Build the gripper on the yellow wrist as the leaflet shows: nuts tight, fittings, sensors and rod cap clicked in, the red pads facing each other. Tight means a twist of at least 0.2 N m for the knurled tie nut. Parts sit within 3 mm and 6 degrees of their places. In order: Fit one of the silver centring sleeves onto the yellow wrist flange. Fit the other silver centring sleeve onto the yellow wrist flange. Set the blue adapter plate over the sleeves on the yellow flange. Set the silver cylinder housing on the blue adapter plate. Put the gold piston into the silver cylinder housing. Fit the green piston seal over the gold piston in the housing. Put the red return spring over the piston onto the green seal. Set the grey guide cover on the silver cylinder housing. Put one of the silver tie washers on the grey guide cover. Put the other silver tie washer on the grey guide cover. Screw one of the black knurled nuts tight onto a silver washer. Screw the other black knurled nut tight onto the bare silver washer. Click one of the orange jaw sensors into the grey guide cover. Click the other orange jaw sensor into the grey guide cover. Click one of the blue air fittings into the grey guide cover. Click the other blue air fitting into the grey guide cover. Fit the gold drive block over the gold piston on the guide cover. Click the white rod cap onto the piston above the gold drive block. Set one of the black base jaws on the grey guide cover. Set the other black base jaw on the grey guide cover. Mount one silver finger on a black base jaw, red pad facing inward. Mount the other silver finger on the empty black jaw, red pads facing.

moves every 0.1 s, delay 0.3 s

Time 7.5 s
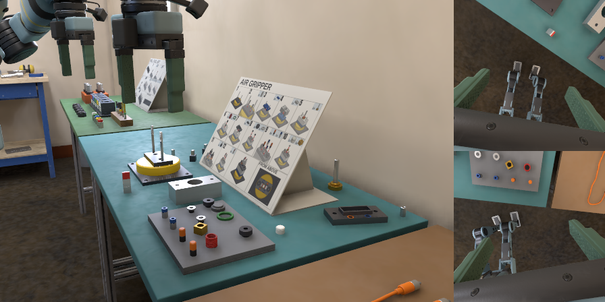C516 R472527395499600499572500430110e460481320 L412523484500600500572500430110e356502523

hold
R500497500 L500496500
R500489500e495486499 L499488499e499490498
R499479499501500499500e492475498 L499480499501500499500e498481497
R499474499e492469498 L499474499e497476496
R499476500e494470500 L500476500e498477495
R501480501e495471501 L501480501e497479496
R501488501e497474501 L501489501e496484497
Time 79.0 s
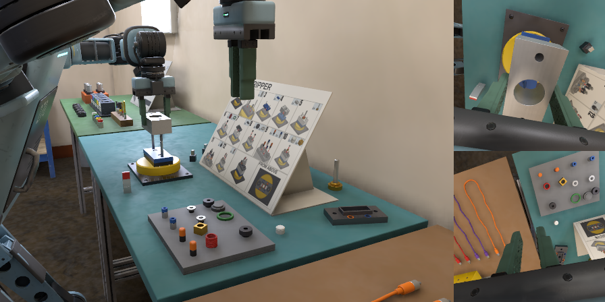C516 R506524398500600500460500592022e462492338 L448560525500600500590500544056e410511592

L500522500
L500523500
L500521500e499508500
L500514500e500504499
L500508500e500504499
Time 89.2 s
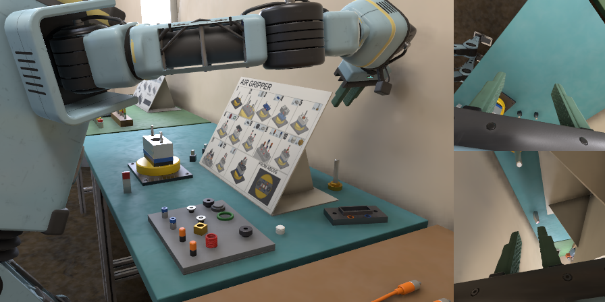C516 R569544493474575561408500460025e526503407 L397524592500600500555500584068e327498582

R500532500
R500522500
R500511500
hold
hold
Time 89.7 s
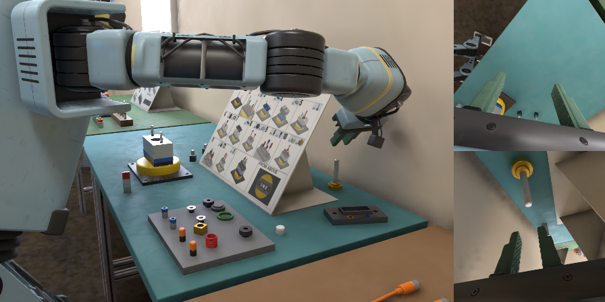C516 R569568493476570567406500466025e526513406 L397524592500600500555500584068e327498582

hold
R497511497
R494523495
R496531496
R499532499
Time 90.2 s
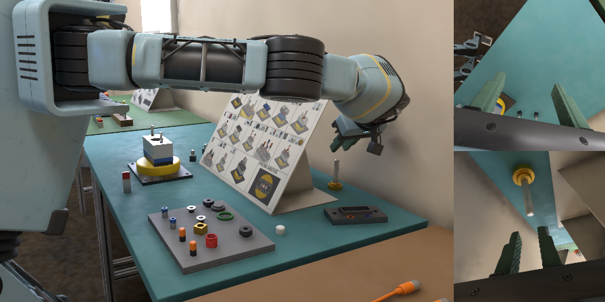C516 R569571493476570567406500466025e526514407 L397524592500600500555500584068e327498582

R500527500
R500517501
R500508500
R500503499499500499500
hold
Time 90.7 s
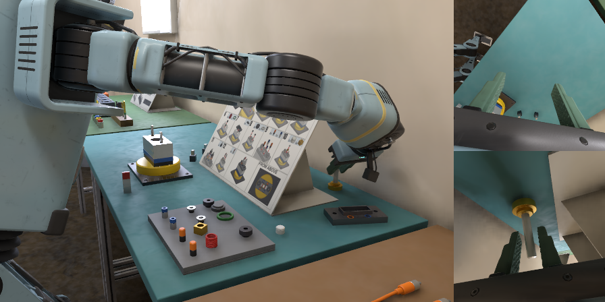C516 R568586492475570567406500466025e525521408 L397524592500600500555500584068e327498582

R500500500500500500500
R500500500500500500475
hold
hold
hold
hold
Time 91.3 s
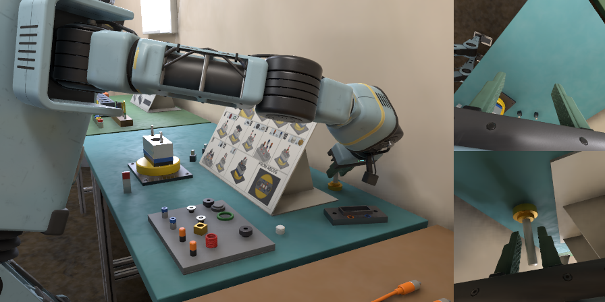C516 R568588492476571566406500466025e525522408 L397524592500600500555500584068e327498582

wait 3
R500499500
R500493500
R500484500
R500472500
R500461501
R499452501501500501500
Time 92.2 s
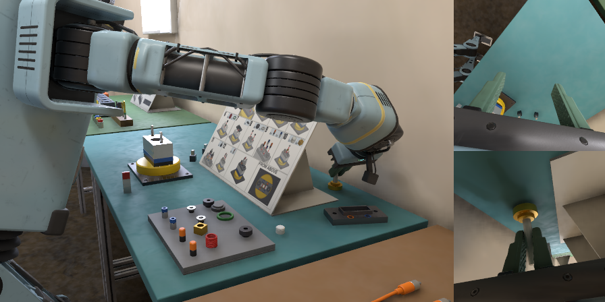C516 R568586492476571566406500466011e525520407 L397524592500600500555500584068e327498582

R499447500
R500445500
R500445500
R499446500
R499445500e500478501
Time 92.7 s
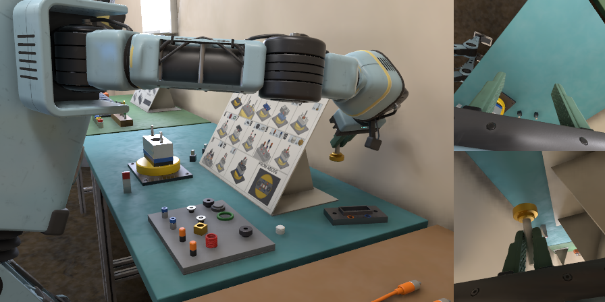C516 R568565492476571567406500466011e525513403 L397524592500600500555500584068e327498582

R499445500e500477504
R500445500e500479507
R499446500e499480507
R495450501500499500500e499481507
R479463500500498500500e497487494
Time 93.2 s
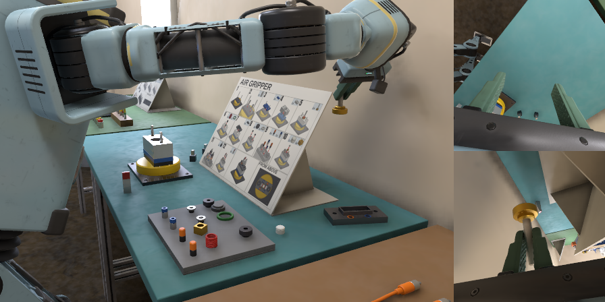C516 R568532492476571566406500466011e525499402 L397524592500600500555500584068e327498582

R462479500500496500500e495496479
R452497499501496500500e495503472
R448507499501495501500e493506470
R446512499500494501500
R446512500500494500500
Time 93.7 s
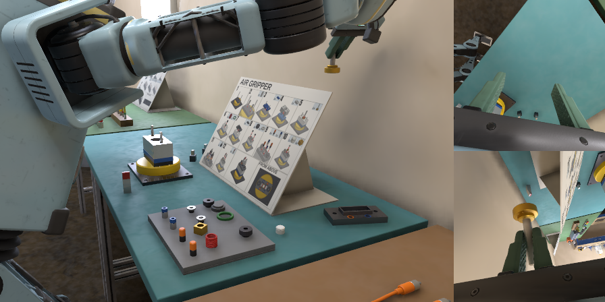C516 R559512492474571565407500463011e524494400 L397524592500600500555500584068e327498582

R446513500500494500500
R446513499500494501500
R446513499500494501500
R447513499501494501500
R447515499501494500500
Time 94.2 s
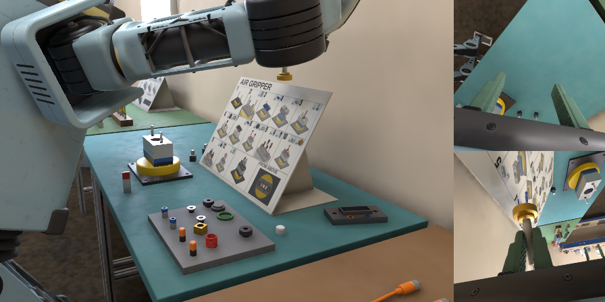C516 R530518491468571563411501454011e520498386 L397524592500600500555500584068e327498582

R449518499500494500500
R452525500500494501500
R457533500500495501500e501504500
R465540499500495500500e501505501
R473545499500495500500e502508504
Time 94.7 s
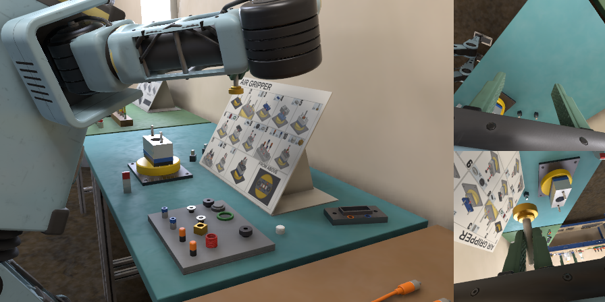C516 R501526490462571559417501445011e518501381 L397524592500600500555500584068e327498582

R482551499500496500500e503511506
R490552499500496500500
R495554499
R499553500
R501552499
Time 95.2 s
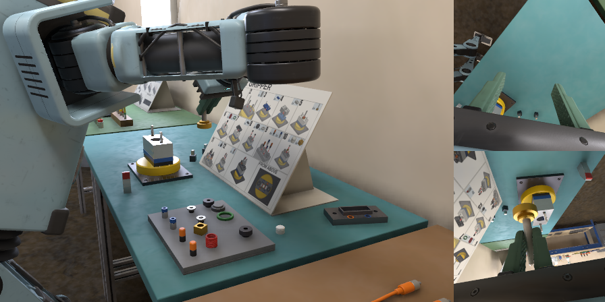C516 R483549489456571556422500438011e519505382 L397524592500600500555500584068e327498582

R501548499
R501537499499500499500e504507511
R500525500
R501512500
R500504499
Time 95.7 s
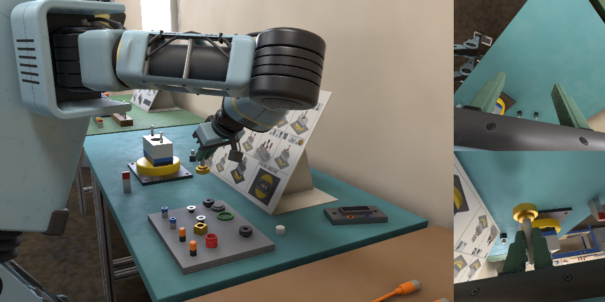C516 R482577489454570555423500436011e521513387 L397524592500600500555500584068e327498582

hold
hold
R500505500
R500510500
R500509500
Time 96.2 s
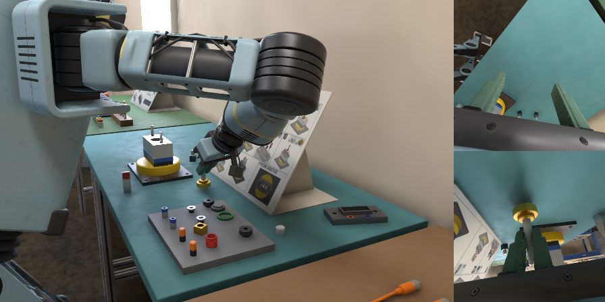C516 R482584489455571554423500436011e522514390 L397524592500600500555500584068e327498582

R500506500
hold
R500504500
hold
hold
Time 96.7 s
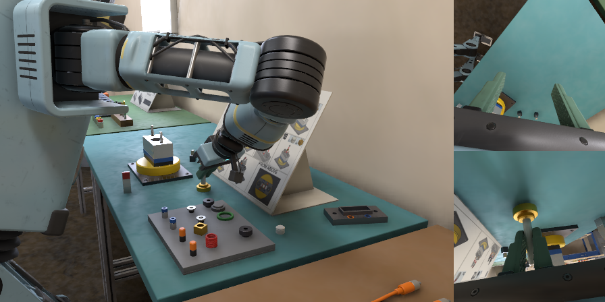C516 R482587489454571554424500436011e522516391 L397524592500600500555500584068e327498582

R500504500500500500514
hold
hold
hold
hold
hold
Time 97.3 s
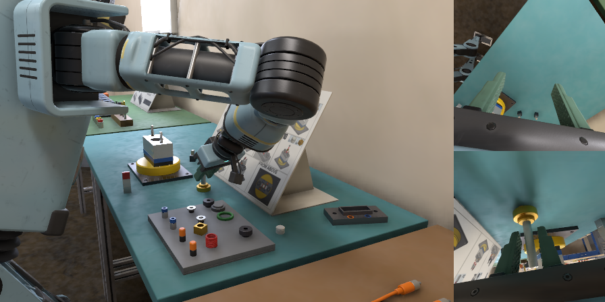C516 R482588489454571554424499436025e522516391 L397524592500600500555500584068e327499582

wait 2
R500497500
R500490500
R500481500
R500472500
R500470500
R500474500
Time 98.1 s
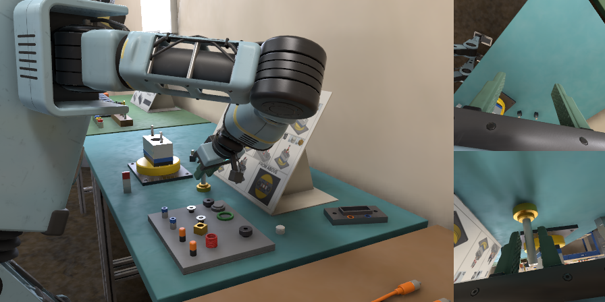C516 R482586489454571554423500436025e522515390 L397524592500600500555500584068e327498582

R500483500
R499493500
hold
hold
R500494500
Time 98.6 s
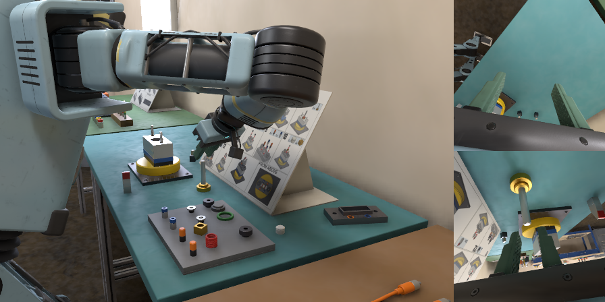C516 R482573489454571554423500436025e521512386 L397524592500600500555500584068e327498582

R500489500
R500488500
R500491500
R500495500
R500498501
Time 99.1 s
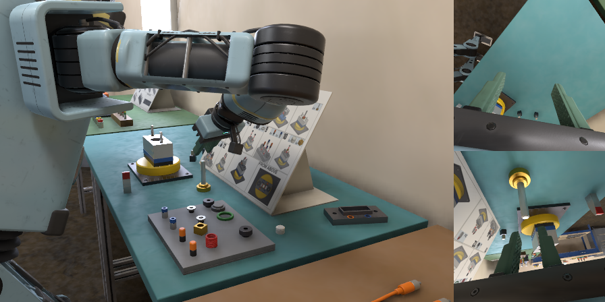C516 R482570489454571554424500436025e521511386 L397524592500600500555500584068e327498582

hold
hold
B500501499
B497504491
B492510475
B488517459
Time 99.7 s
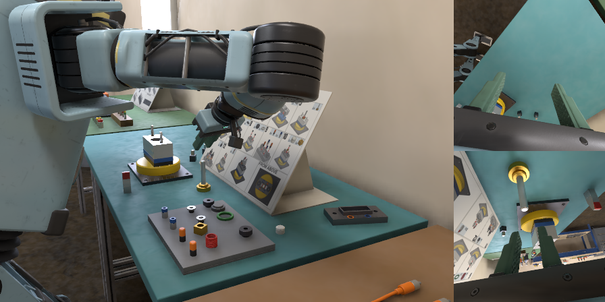C516 R482567489454571554424500436025e521510385 L397524592500600500555500584068e327498582

B484523446
B481528437
B481529434
B482528437
B484524445
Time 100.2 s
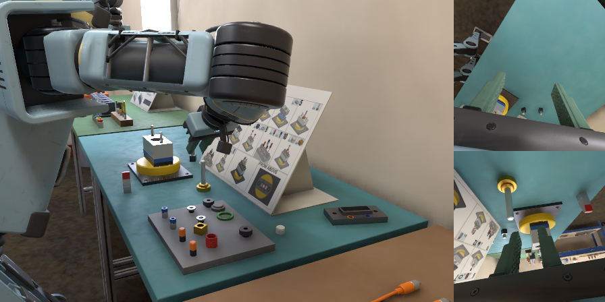C516 R478568479461571559417500445025e504510372 L405524591500600500564500577068e334498590

B487518457
B492511472
B497505488
hold
hold
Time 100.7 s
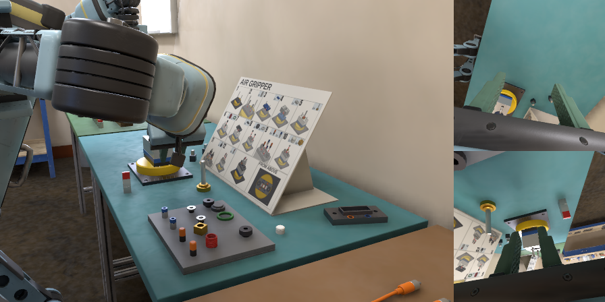C516 R464567462476571566406500465025e465510351 L420524588500600500580500560068e352498602

hold
hold
hold
R500500500
hold
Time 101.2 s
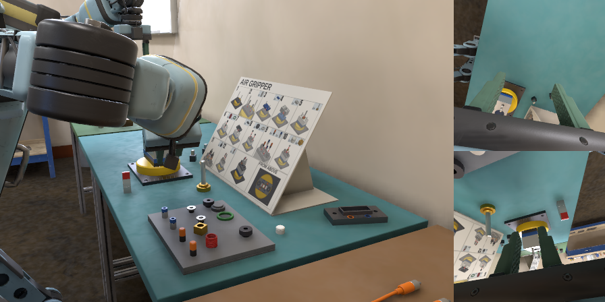C516 R464568462476571566406500466025e465510351 L421524587500600500581500559068e352498603

hold
R504497507497498499500
R508495515493497497500
R511494520489495496500
R512494522486493495500
R513493522485493494500
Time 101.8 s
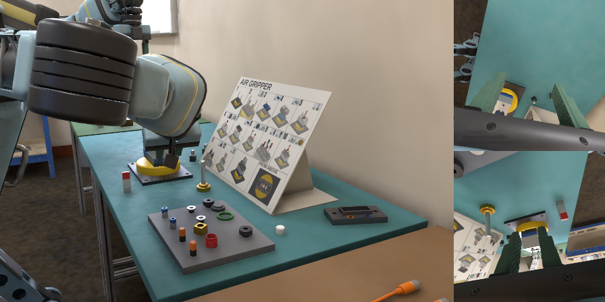C516 R465567463476572565406500465025e466510352 L421524587500600500581500559068e352498603

R512493520485493493500
R512493518485493492500
R512494518486493492500e513478546
R512493519486492492500
R512493519486492491500
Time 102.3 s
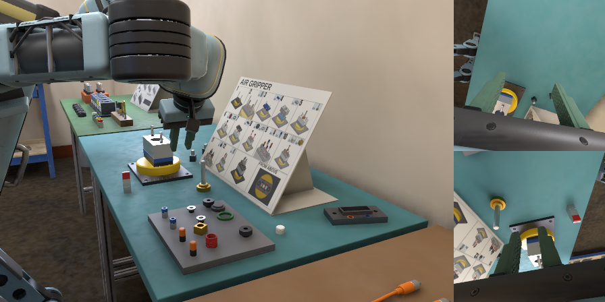C516 R472563475479590539412500453025e481500379 L421524587500600500581500559068e352498603

R513496520486493490500
R514502520487493490500
R511515515488494491500
R507525508490495493500
R503525503495497496500
